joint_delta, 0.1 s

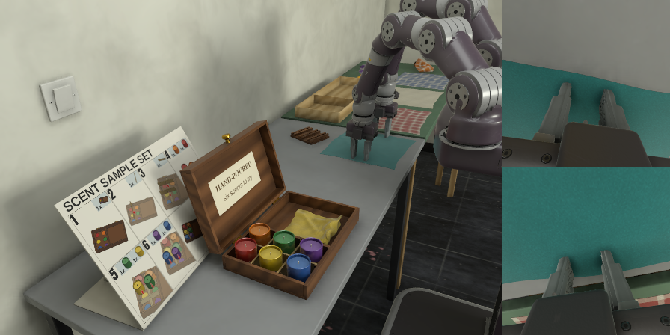R joints 24 39 34 92 1 14 -113, 392 -335 13, 0 1 -100, 100 -5 0, 36. L joints -41 52 25 74 0 29 128, 401 -106 13, 1 0 -100, 100 -5 1, 36. Torso joints 733. Base. Camera 14 1201 650, 49 -75 -45, -85 -52 -6

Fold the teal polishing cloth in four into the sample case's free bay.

R500507499494508505492490 L500502501499500499499490 T499 B500500500
